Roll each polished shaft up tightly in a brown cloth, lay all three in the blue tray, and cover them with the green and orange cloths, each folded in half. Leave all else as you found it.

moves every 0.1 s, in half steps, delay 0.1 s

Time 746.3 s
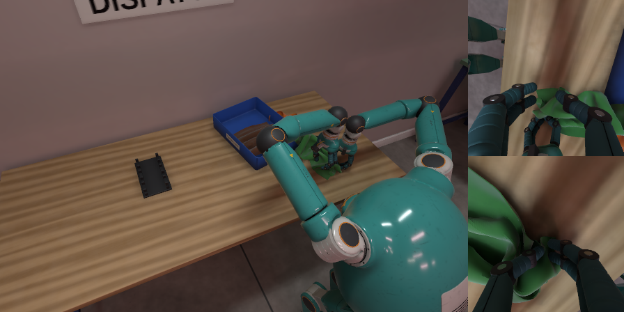C547 R623740468500600500586500450004t500489645i512510647m488510647e696674484 L593715447500600500444500583028t500524645i512478647m488478647e531648405

R499506502t500504500i500495500m500495500
R497506503t500501500i500495500m500494500
Ri500494500m500496500
Rt500500499i500494499m500499499
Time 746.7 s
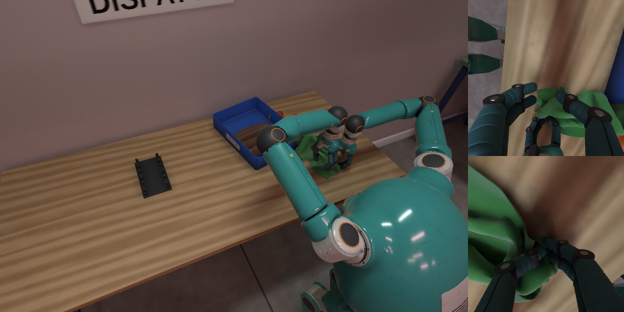C547 R622740468500600500586500450000t500491646i512506647m488507647e695674484 L593715446500600500444500583028t500524645i512478647m488478647e531648405

R499508502t500505498i500497498m500496498
Rt500509497i500495497m500494497
Rt500511496i500493497m500491497
Ri500493497
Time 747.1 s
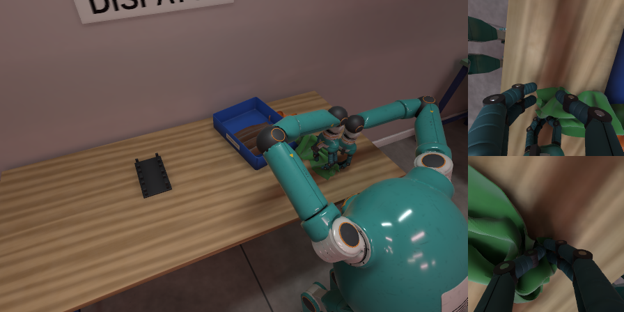C547 R622740468499600500586501450000t500492646i512505647m488506647e695674484 L593715447500600500444500583028t500524645i512478647m488478647e531648405

R500506500
hold
R503500500
R506494500
R507486501500502500500
R510478501
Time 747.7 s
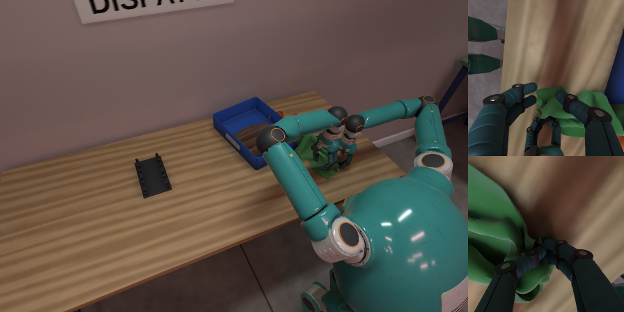C547 R623739468500600500586500450000t500492646i512505647m488505647e696673484 L593715447500600500444500583028t500524645i512478647m488478647e531648405

R513474503500502500500
R516474506500504500500
R519478509498506499500
R521482513498508499500
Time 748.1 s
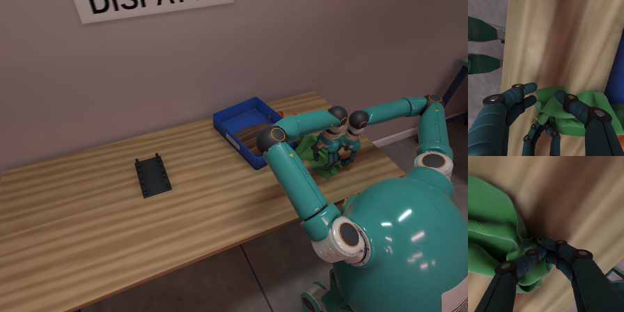C547 R626734469499600500585501447000t500493646i512505647m488505647e700670482 L593715447500600500444500583028t500524645i512478647m488478647e531648405

R524486516500510500500
R525488517501510498500
R528488517501510498500
R531490519500510500500
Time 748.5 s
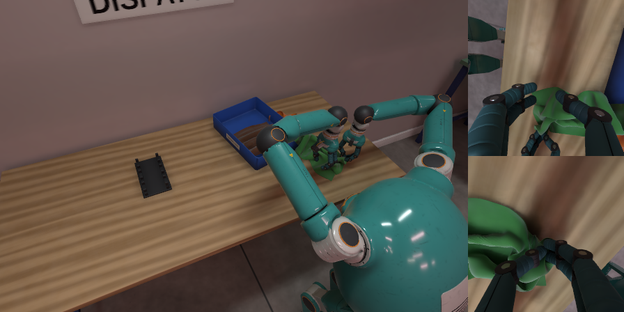C547 R631731472500600500581500441000t500493646i512505647m488505647e706668478 L593715447500600500444500583028t500524645i512478647m488478647e531648405

R531492522500508500500
R531494522500508500500
R527496518500508500500
R525498517500506500500
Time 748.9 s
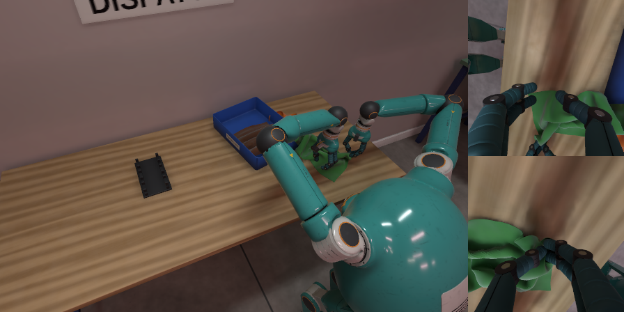C547 R637729476500600500578500437000t500493646i512504647m488505647e712666475 L593715447500600500444500583028t500524645i512478647m488478647e531648405

R519498514500504500500
R514500512500504500500
R508500507
hold
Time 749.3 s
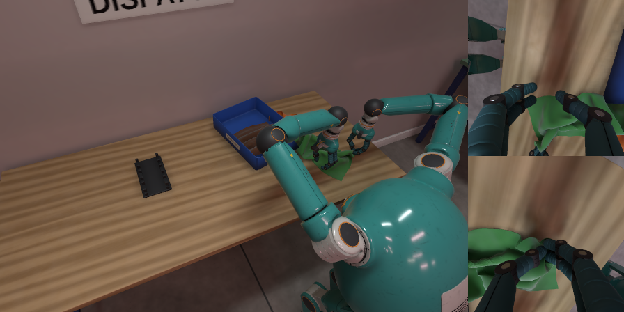C547 R642729480500600500575500434000t500493646i512504647m488505647e716665472 L593715447500600500444500583028t500524645i512478647m488478647e531648405

hold
hold
L507502501500498500500t500503500i500496500m500497499
L516502506500496500500
L523506510500494500500i500497500m500497500
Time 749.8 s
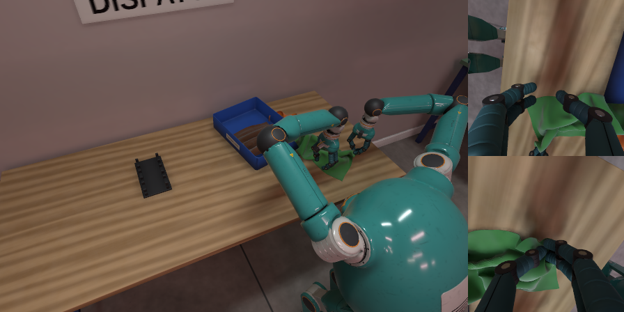C547 R642728480500600500575500434000t500493646i512504647m488505647e716665472 L595716447500600500443500582032t500525645i512476647m488476646e533648406

L530508511500492500500
L535512512500490500500
L539516513500488500500
L539520513500486500500
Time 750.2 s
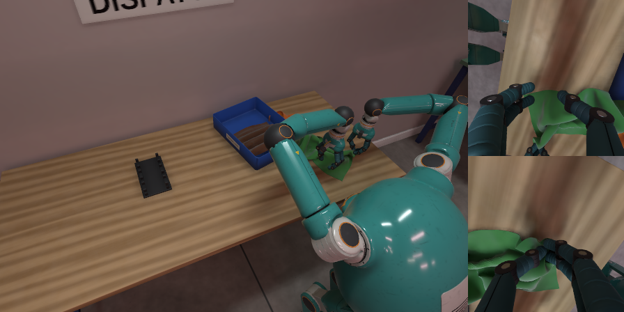C547 R642728480500600500575500434000t500493646i512504647m488505647e716665472 L602718450500600500437500577035t500526645i512475647m488474647e540649410

L539522513500486500500
L539526513500486500500
L538528512501486498500
L533530511501486498500
